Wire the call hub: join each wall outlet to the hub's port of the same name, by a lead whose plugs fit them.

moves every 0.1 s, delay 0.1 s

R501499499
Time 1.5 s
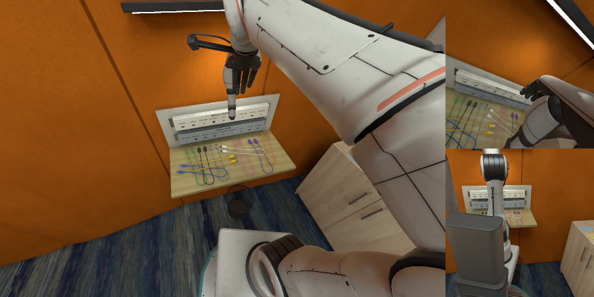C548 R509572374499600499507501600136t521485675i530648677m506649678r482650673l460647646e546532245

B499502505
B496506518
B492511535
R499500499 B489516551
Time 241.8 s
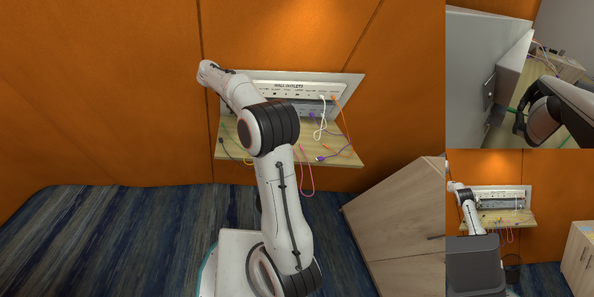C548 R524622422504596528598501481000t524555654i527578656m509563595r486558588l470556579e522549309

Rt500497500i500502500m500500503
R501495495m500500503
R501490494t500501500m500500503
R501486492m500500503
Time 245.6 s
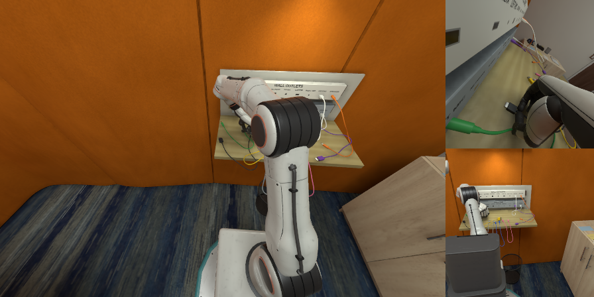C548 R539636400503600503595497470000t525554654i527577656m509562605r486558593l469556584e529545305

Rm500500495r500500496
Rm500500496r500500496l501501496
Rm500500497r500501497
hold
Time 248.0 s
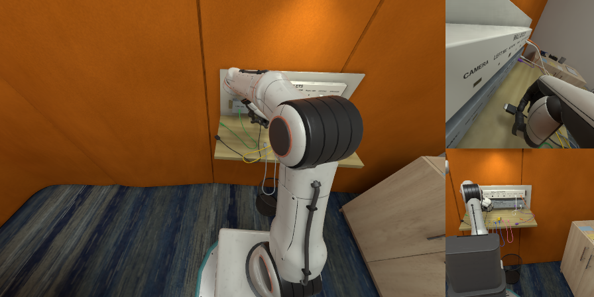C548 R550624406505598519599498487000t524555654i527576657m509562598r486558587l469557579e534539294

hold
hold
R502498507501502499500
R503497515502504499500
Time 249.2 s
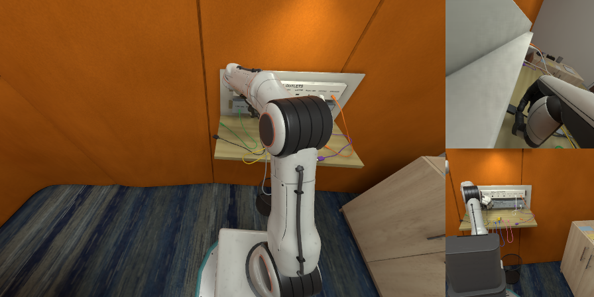C548 R552623417508597521598496481000t524555654i527576657m509562598r486558587l469557579e532544304

R501497501504500500500
R501496500506500500500
R500496501
R500498502
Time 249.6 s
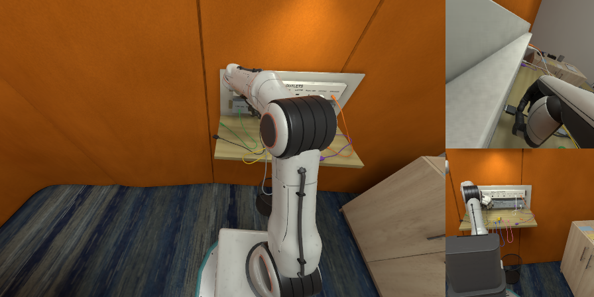C548 R552622418508596526598497481000t524555654i527576657m509562598r486558587l469557579e532543303

R501499502
hold
Rt502504498m500500499r500501498l501500499
Rt502505498i501495498m500500498l501500498
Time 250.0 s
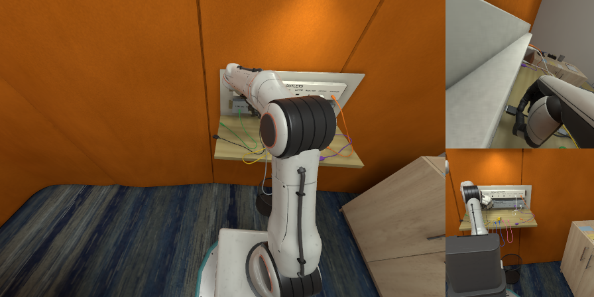C548 R552622419508596526598497481000t523555654i527576656m509562598r486558587l470557578e532543303

Rt502506498m500500498r500501498
R501499503t502506497i501494497
R501499505t502507497i501493497
R501500506t502508496i501493496l500500501
R502499507i501492496
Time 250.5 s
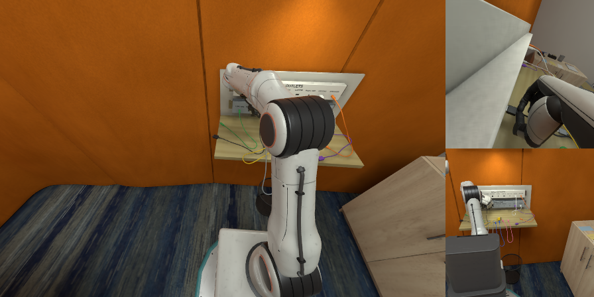C548 R552622419508596526598497481000t523555654i527575657m510562596r486559585l470557577e532544304

R502499508t503509496
R502499508i502491495l501500500
R502499509501499499500
R502499510t504510495i502490495m500500499l501500499
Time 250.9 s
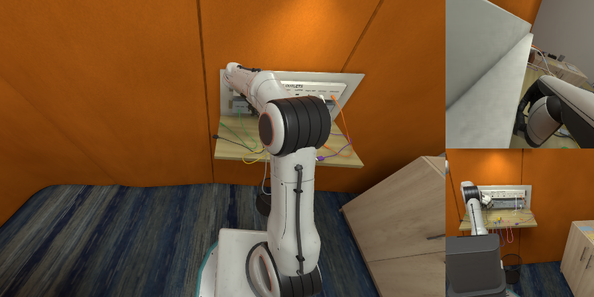C548 R552622421508596526598497480000t522556654i526576656m510562596r486559585l469557578e532545305

R502499511
Rt504511495i503488494m500500498r500500499l500501499
R502500510500499500500t504512494r500501498l500501499
R502500511i502487493
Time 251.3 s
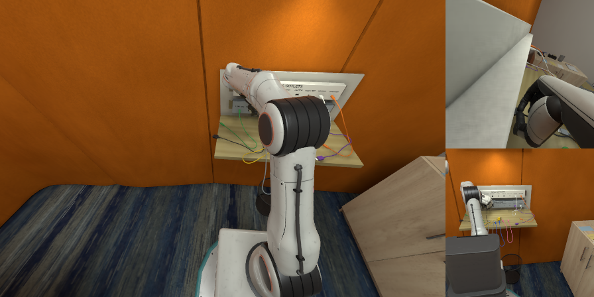C548 R552622421509596527598497480000t523556654i527576657m510562595r486559585l469557577e532545306

R502499511t502513493l500500499
R501499505t502508495i500491494m499500502r500499502l501499501
R501500497t503499498i500502498m499500507l500500504
R501500496t502493500i499508500m500500506r500498510l501498507
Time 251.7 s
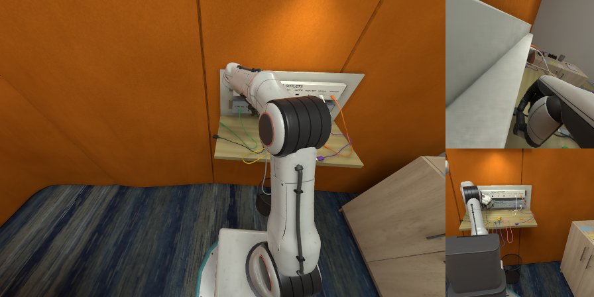C548 R552622421508596527598497481000t522556654i526576656m509562594r486559584l469558576e532544305

R500499496499500500500t502493501i499510502
Rt501493502i499507502m500500503l501498504
R500498497t500497500i499502500m500500503l500500502
R501495496t499500500m500500503
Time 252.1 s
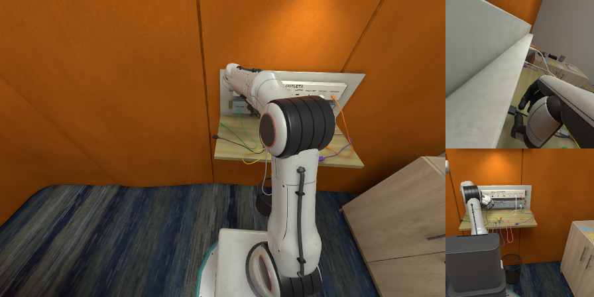C548 R552622419508596527598496481004t525549655i526585657m509562601r486557593l470555583e532544303

R500491494t500501500m500500503
R500487492t500501500
R501486489500501500500l501500500
R503491483498505500500
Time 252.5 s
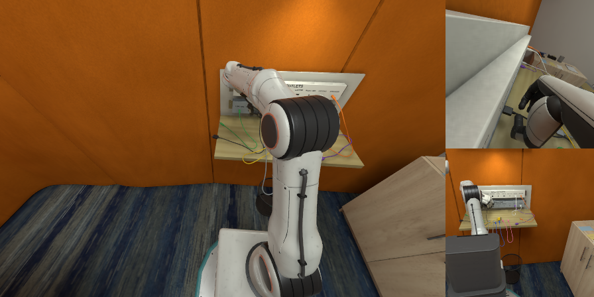C548 R552619417508596527598496481004t524549655i525585656m509562604r486557594l469556584e532542301

R506497476495510501500
R508501471494513501500
R510502468493515500500
R512505468493515500500
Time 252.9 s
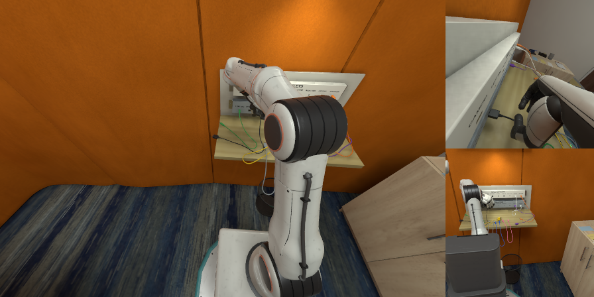C548 R554617408510597520595496469004t524549655i525585656m509562605r486557594l470556584e533541299

R515508469492515501500
R519513470492516501500
R522518472492516501500
R523521474492515500500
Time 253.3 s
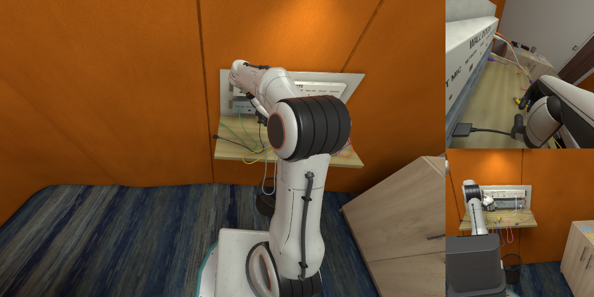C548 R559620395512599509587494452004t524549655i525585656m509562605r486557594l470556584e535541300

R522521477493514500500
R519518480494512500500
R515513485495509500500
R508507491
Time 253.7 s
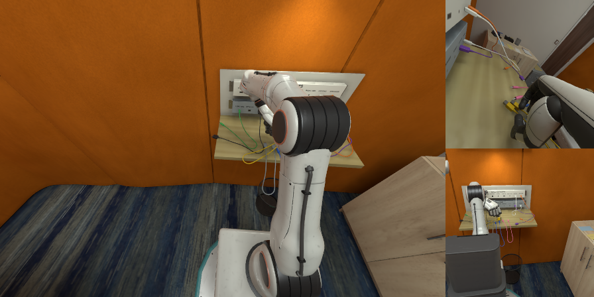C548 R568629383512599496574488434004t524549655i525585656m509562605r486557594l470556584e538543303

R503501497499501500500
hold
hold
R500500499
